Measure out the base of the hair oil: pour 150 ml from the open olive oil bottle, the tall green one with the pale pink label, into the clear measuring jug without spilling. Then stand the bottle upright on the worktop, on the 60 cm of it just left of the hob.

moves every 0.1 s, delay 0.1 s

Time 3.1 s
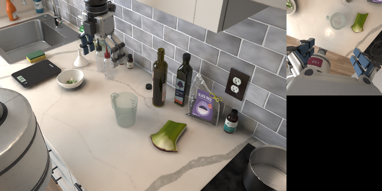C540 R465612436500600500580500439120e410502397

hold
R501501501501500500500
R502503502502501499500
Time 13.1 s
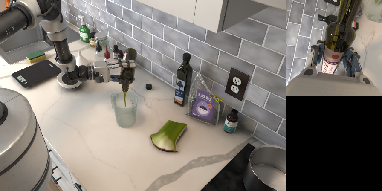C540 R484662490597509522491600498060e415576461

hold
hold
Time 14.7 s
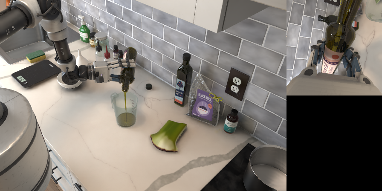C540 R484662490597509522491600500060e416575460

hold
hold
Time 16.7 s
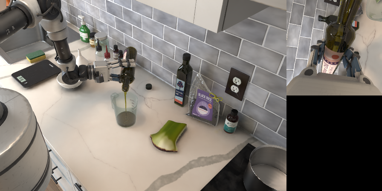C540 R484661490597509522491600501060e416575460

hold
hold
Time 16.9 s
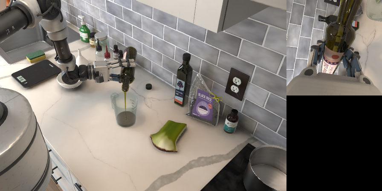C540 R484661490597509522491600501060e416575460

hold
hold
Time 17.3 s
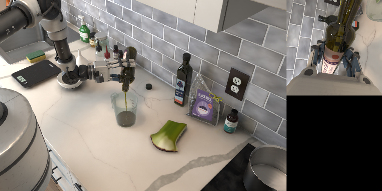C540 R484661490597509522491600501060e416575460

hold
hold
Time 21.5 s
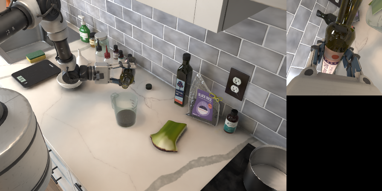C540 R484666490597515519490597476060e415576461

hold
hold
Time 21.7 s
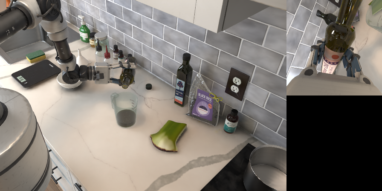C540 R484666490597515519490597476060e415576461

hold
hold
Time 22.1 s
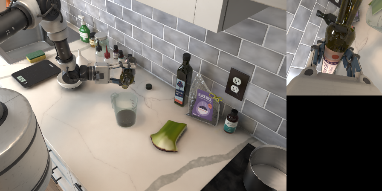C540 R484666490597515519490597476060e415576461

R500498499494500500500
R500497499490500500500
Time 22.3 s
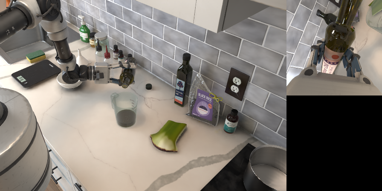C540 R484666490597515519490596474060e415576461

R501496498486500501500
R501494498483500501500
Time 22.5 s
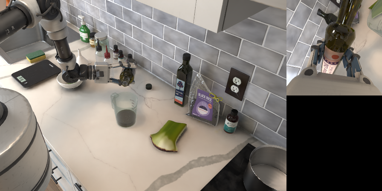C540 R484666490597517518490594467060e415575461

R503491498482500501500
R505489497482500500500
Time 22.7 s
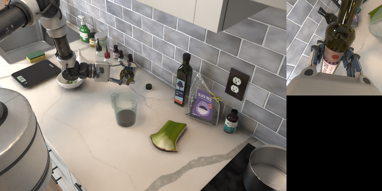C540 R484665489597520515489589456060e415573460

R507487496482500501500
R508486496482501501500
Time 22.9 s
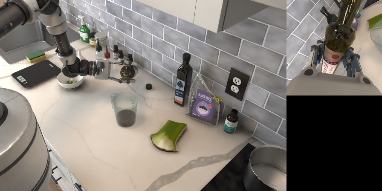C540 R485663489597522513489582444060e415570460

R510485496482501501500
R513485495481501500500
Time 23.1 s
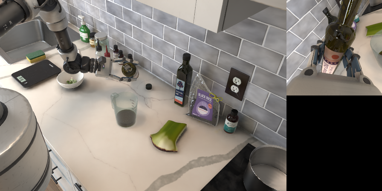C540 R487661488597524509488573433060e415567459

R516485495481500500500
R517486494481500501500
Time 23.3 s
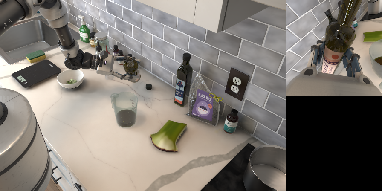C540 R489658487597526505487564424060e416564458

R518487495482500501500
R520489494482501501500
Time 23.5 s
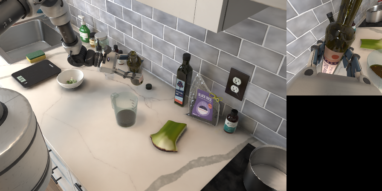C540 R493656486596527501487552416060e418562457

R522491494481501501500
R523493494480501501500
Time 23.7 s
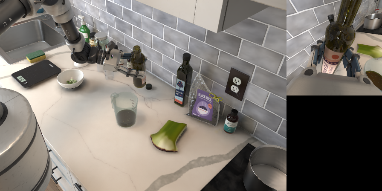C540 R497654485596527497486540410060e420561456

R524496494481500501500
R525500494481500501500
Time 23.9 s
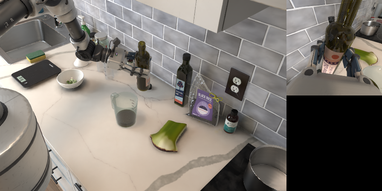C540 R502652484596528492484527405060e422562455

R530507494484500501500
R533515495487500501500
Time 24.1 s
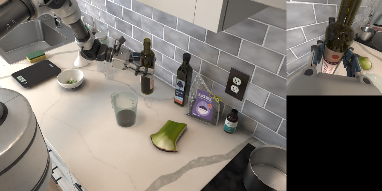C540 R507652483596527488484514402060e425564454

R529522496493500501500
R520523497
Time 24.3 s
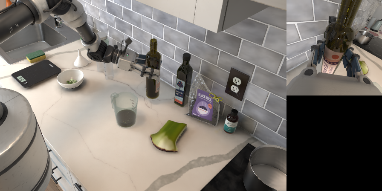C540 R513655482595526485483504401060e429569453

R509519499500499500500
R503514500
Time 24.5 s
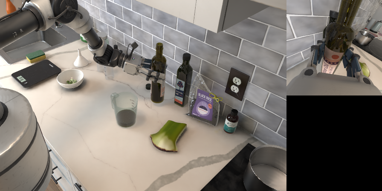C540 R518660481595526484483501401060e431575452

R500510501
R500507500
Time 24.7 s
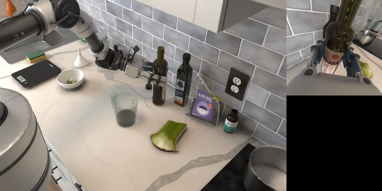C540 R519663481595526485484501401060e432578452

R500503500500500500500
hold
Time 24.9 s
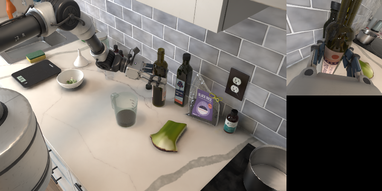C540 R519665481595526485484501401060e432580452

hold
R500499500501500500500
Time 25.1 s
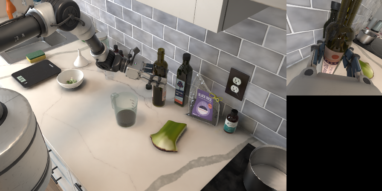C540 R519665481595526485484501401060e432580452

hold
hold
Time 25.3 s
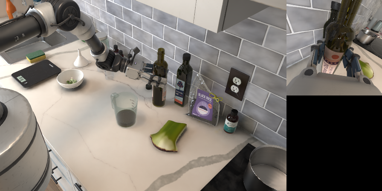C540 R519665481595526485484501401060e432580452

hold
R500499500501500500500
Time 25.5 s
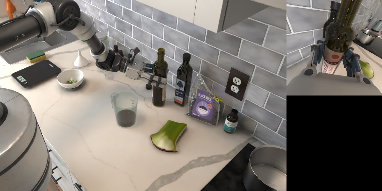C540 R519665481595526485484501401060e432580452

hold
hold
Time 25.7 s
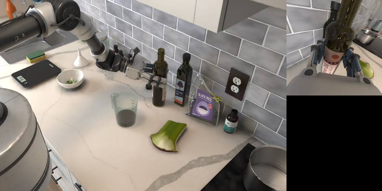C540 R519665481595526485484501401060e432580452

hold
R499499500501500500514
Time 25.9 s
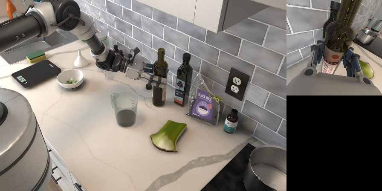C540 R519665481595526485484502401060e432580452

R500500500500500500500
hold
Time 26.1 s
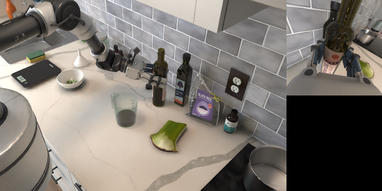C540 R519665481595526485484502401062e432580452

R500501500
R500501500500500500521
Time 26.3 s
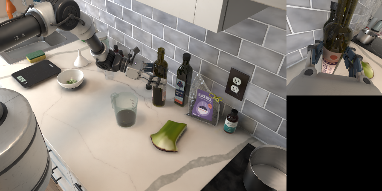C540 R519665481595526485484502401075e432580452

R497500500499500500500
R493500501498500500500
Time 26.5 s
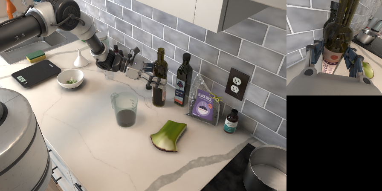C540 R519665481595526485484502401078e432580452

R486497502
R479494504
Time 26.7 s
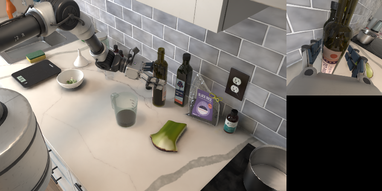C540 R518665481595526485484500401092e432580452

R470488505
R463483506
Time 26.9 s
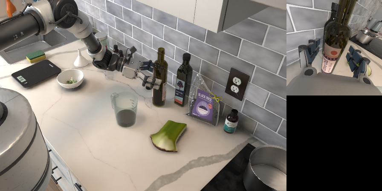C540 R514664482595526484484500401096e430578454

R460476507
R461472506
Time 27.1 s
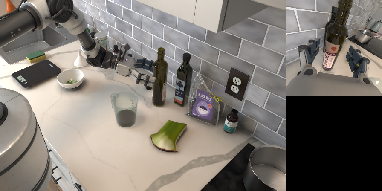C540 R507661483595526485484500401096e426573456

R465472506
R473474504
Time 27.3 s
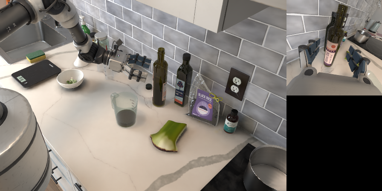C540 R499655484595526485484500401096e421567457

R482480503
R489486502
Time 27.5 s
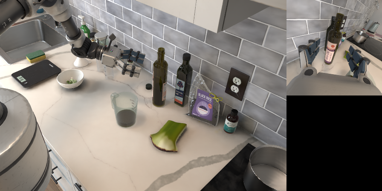C540 R494650485595526485484500401096e417562457

R494493501
hold
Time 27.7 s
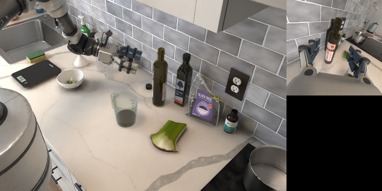C540 R491647485595526485484500401096e415559457

hold
hold
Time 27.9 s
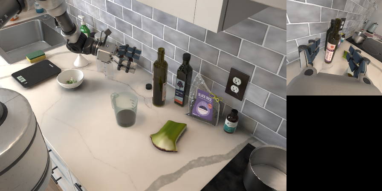C540 R490646486595526484484500401096e414558457

hold
hold
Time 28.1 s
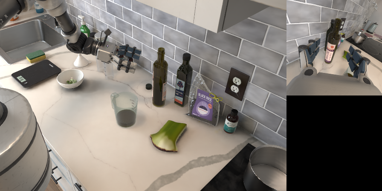C540 R490646486595526484484500401096e414558457

hold
hold
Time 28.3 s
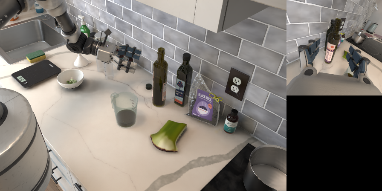C540 R490646486595526484484500401096e414558457

hold
hold
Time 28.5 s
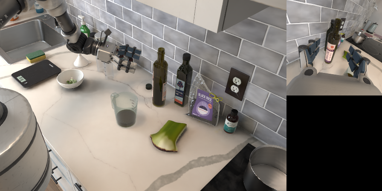C540 R490646486595526484484500401096e414558457

hold
hold
